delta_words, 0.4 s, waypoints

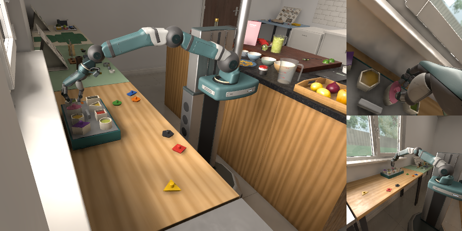R -428 514 1040, -2 100 -1, -95 -2 -30, 20, tips 14 28 124, 24 63 126, 6 64 126. Base. Camera 643, 3 48 88, 100 -5 0

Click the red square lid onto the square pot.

R right 121 up 87 near 16 ccw 5 open 3t501500500i500503499m500503499 B500500500
